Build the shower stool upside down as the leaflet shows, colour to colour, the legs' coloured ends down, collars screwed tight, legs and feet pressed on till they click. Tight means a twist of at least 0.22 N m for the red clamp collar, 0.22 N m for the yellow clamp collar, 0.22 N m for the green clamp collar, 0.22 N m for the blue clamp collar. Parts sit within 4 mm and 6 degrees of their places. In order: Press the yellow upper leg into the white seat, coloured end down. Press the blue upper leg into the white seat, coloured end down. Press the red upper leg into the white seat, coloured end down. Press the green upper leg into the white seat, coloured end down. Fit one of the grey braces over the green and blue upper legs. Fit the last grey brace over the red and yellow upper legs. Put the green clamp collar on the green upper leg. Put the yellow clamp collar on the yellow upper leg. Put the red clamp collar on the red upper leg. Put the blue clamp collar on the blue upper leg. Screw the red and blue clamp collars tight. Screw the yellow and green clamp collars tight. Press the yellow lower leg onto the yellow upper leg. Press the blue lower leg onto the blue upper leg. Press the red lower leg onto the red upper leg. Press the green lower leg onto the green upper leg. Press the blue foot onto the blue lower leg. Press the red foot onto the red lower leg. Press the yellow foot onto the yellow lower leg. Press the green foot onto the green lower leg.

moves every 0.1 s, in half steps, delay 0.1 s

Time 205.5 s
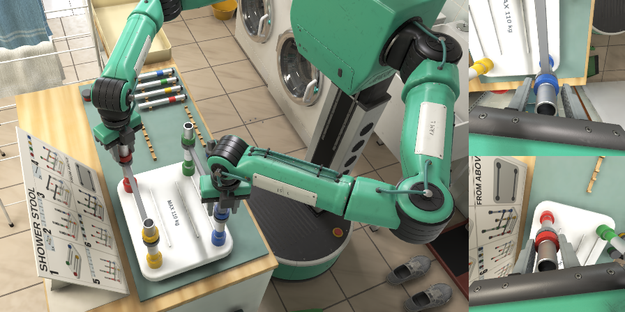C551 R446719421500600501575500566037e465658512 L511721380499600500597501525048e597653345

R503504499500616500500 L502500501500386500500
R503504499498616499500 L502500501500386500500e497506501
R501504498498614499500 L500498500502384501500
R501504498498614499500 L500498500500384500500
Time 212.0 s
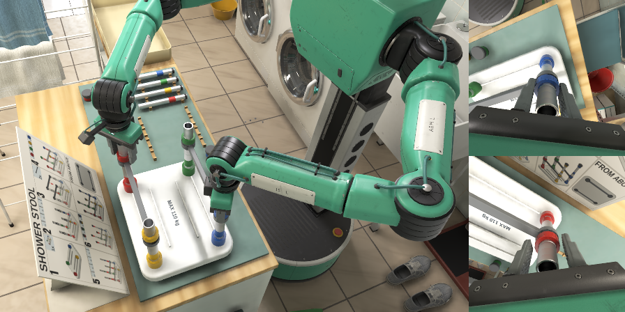C551 R446720420500600500410500544048e465656511 L511722380500600500486500401037e596649345

L501494503
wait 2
R503498505500544500483 L501494503500454500511
R503498505500590500500 L501494503500408500500
R503498503498614499500 L501496503500386500500
R505498504498616499500 L504500501500386500500e497508501
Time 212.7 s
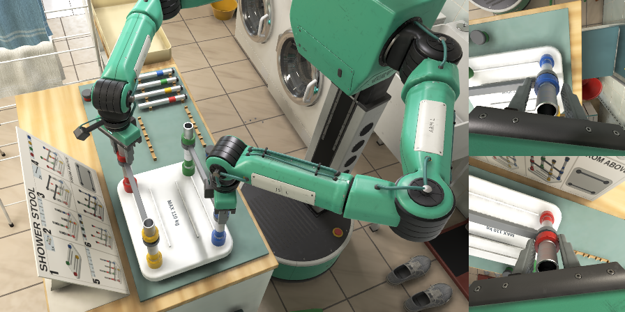C551 R446720420500600501428500569037e465656511 L510722380500600500517500401048e596650345

R506498502500616500500 L504500501500386500500
R506498502501614498500 L503498503500386500500
R506498502499614497500 L501498503500384500500e495508503
R506498502498616499500 L501498503500384500500
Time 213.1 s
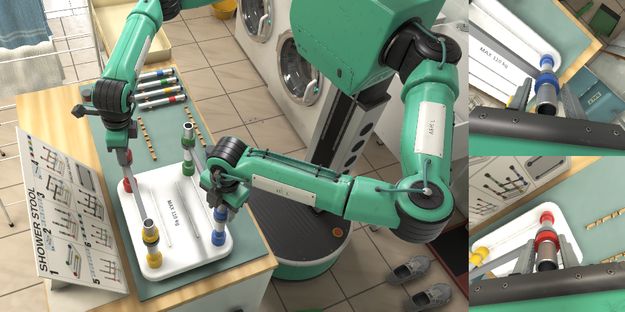C551 R445720420500600501501499600036e465657512 L511722380500600500583501445048e597651345

R504498499498616499500 L502498501498386499500
R504498499498616499500 L504498501498386499500e497506501
R504498499498616499500 L502498501500386500500
R504498499498616499500 L501498503500386500500
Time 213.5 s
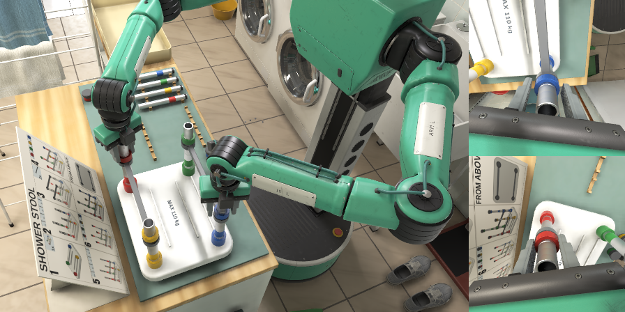C551 R446720420500600501574500567036e465658512 L511722380499600500597501524048e597652345

R503498497498614499500 L502500501501384498500e495508503
R503498497498614499500 L501498503500384500500
R503498499498616499500 L501498503500386500500
R501498498498616499500 L502500501500386500500e495508503
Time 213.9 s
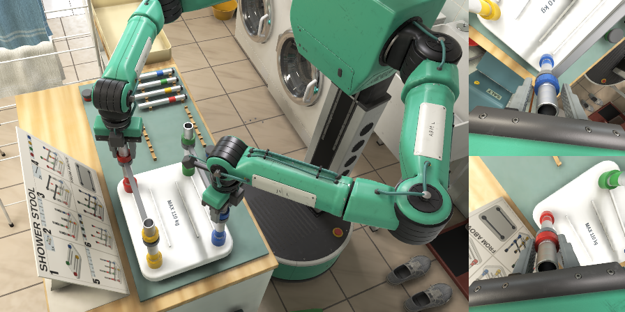C551 R446720421500600501600500491036e465660512 L511722380500600500548500588048e597654345

R501498498500616500500 L502498501500386500500
R501498498500616500500 L502498501500384500500
R501498498498616499500 L501498503500384500500
R500498500497614501500 L500500500500386500500e495506503
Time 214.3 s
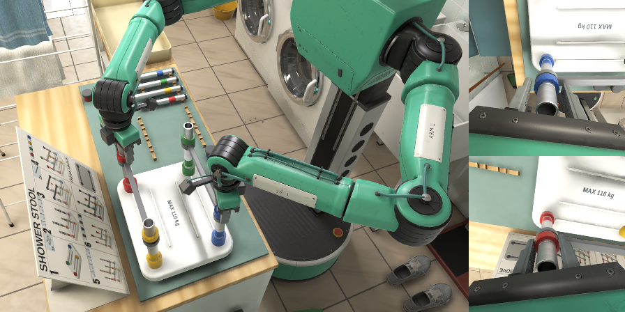C551 R446720420500600501561501421036e465662511 L511722380499600500469500595048e597655346

R500498500500614500500 L499498502500386500500
R498498499500616500500 L501498503500386500500
R499498502500616500500 L501498503500386500500
R499498502499616502500 L502498501500386500500e497512503
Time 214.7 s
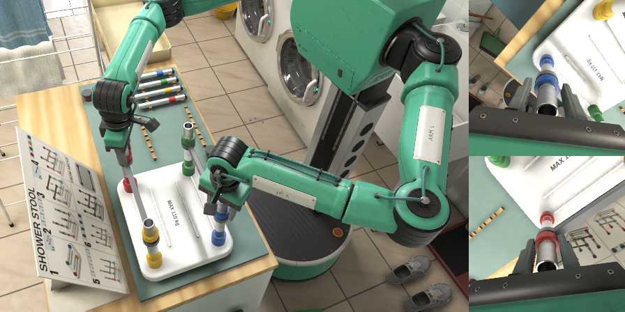C551 R446720420501600501484501401036e466663511 L511722380499600500409500542048e598657346

R499498502500616500500 L501498503500384500500
R499498504500616500500 L501498503500384500500e497510503
R501498504500614500500e507520492 L501498503500386500500
R501498504500606500500 L501498503500394500500
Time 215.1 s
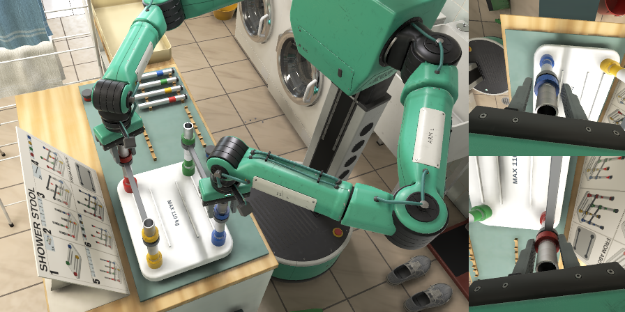C551 R446720420500600500417500445036e466665511 L511722380499600500408500462048e598660346

R501498504500570500500 L501498504500430500500
hold
hold
R503498505500500500500 L503498503
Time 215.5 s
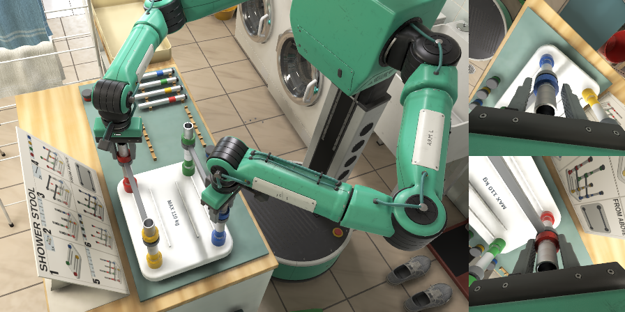C551 R446720420500600500400500493036e467668511 L511722380499600500438500421048e598661346

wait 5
L501498504
hold
hold
hold
R501498504500500500500
hold
hold
hold
R501498503500452500512 L501498503500544500484
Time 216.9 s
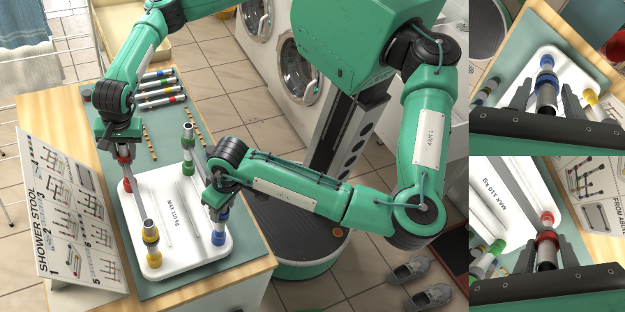C551 R446720420500600500400500494036e467668511 L511722380499600500438500422048e598661346

R501498503500406500500 L501498504500590500500
R501498503499386502500 L501498504500612500500e491490501
R503498503499386502500 L501498504500616500500
R503496503500384500500 L501498504499616502500
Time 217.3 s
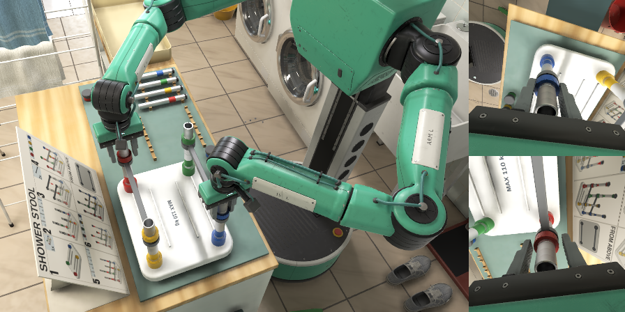C551 R446720420500600500417500445048e467666511 L511722380500600500408500462037e598660346

R501498504500384500500 L501498504499616502494e494488500
R501496503500386500500 L501498504500616500500
R501498503500386500500 L501498504500614500500
R501498503498386499500 L501498503500614500500e496494501
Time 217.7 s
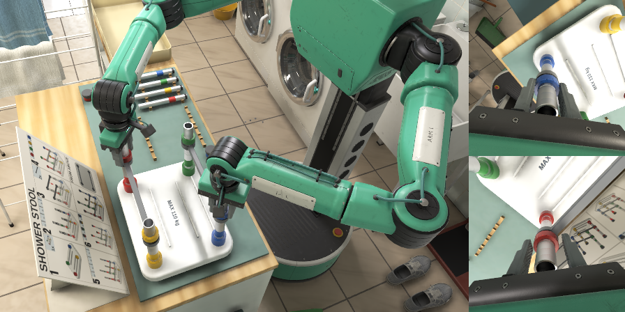C551 R446720420500600501484501401048e466664511 L511722380500600500409500542036e597658346

R501498503498384499500 L501498503502616501500
R501498504499384502500 L501498503500616500500e496492501
R501498503499386502500 L501498504500614500500
R501498503500386500500 L501498503502614501500e491490501
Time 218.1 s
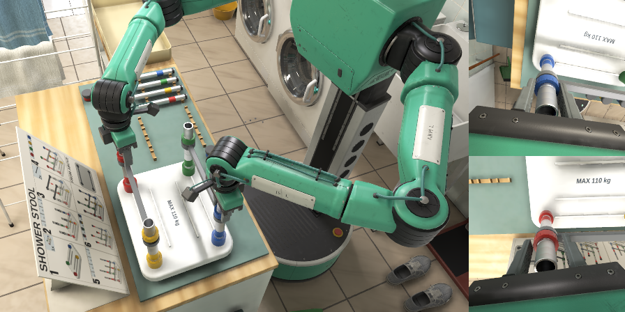C551 R446720420500600500561500421048e466662511 L511722380500600499469501595036e597656346

R501496503500386500500 L501498503502616501500
R501496503498384499500 L501498503502616501500
R501498503498384499500 L501498503500614500500e496490501
R501500503500386500500 L501498503500614500500
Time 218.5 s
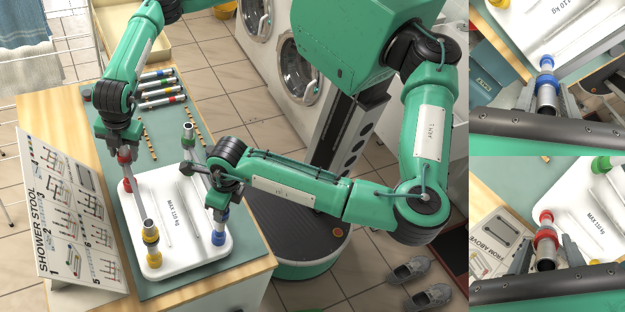C551 R446720420500600500600500491048e465660511 L511722380500600500549501587036e597655346

R502498501499386502500 L501498503500616500500
R502498501499386502500 L501498503500616500500
R501496503500384500500 L501498503500616500500e496492501
R501498503500384500500 L501498503500614500500
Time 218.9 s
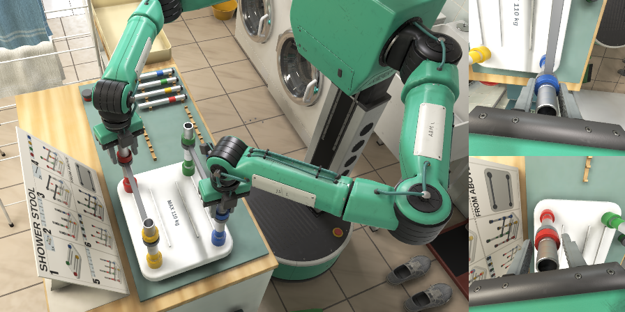C551 R446720420500600500574500567048e465659511 L511722380499600500597501524036e597653345

R501498503500386500500 L501498503500614500500
R503498503500386500500 L501498503500616500500e493494502
R501498503500386500500 L501498503500616500500
R501498503500384500500 L501498503500616500500
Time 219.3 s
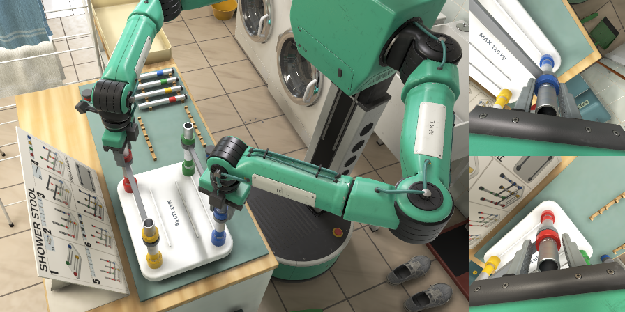C551 R446720420500600500502500600048e465657511 L511722380499600500583500445036e597651345

R501498503500384500500 L501498503500614500500e493494502
R501498503499386502500 L501498503500614500500
R501498503497394501500 L501498503500608500500
R501498503500430500500 L501498503500570500500
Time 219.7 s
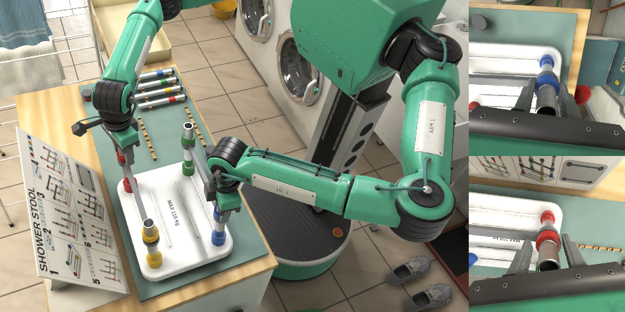C551 R446720420500600500428500569048e465656511 L511722380499600500517500401036e596650345

L501498503500528500500
hold
hold
R501498504500546500483 L501496503500456500511
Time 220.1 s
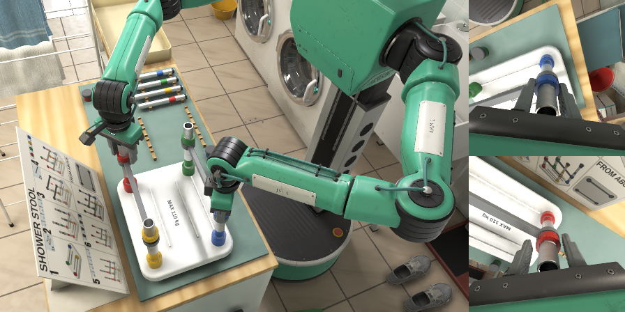C551 R446720419500600500410500544048e465656511 L511722380499600500485500401036e596650345

R501498504500592500500 L501496503500410500500e495504503
R501498504500614500500 L501498503500388500500
R503498503498614499500 L501498503500388500500e491504503
R506498502498614499500 L501500503500388500500
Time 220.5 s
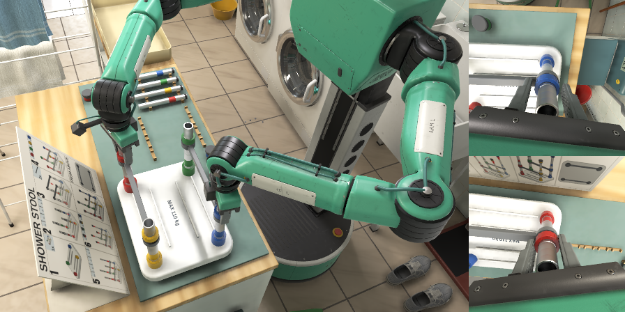C551 R446720420500600501444499583037e465656511 L511722380499600500535500406047e596650345

R506498502498614499500 L501496503500388500500
R504498501499614497500 L501496503500388500500
R504498499498616499500 L504498501500388500500e495504503
R504498499500616500500 L504500501498388499500
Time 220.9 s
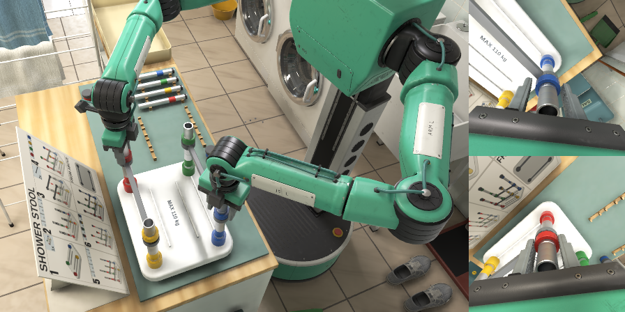C551 R446720420500600500521500598037e465658512 L510722380499600500592501460047e597652345

R504498499498616499500 L502498501498388499500
R504498499498614499500 L502500501500388500500
R504498499498614499500 L502498501500388500500e495506503
R504498499500614500500 L502498501500388500500
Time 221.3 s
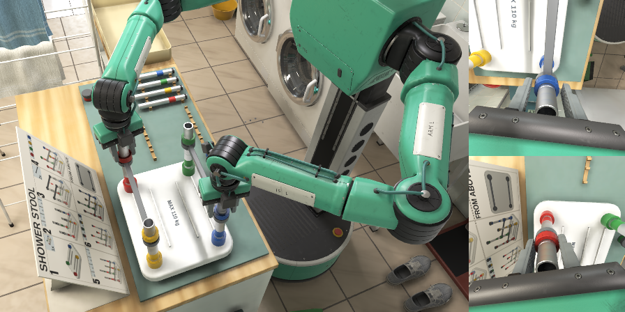C551 R446720420500600500586500550037e465659512 L511722380499600499593501538047e597653345

R503498499498616499500 L499498502500388500500
R503498499498616499500 L501500503500388500500
R503498499498614499500 L502498501500390500500e497506501
R501498498498614499500 L502498501500388500500
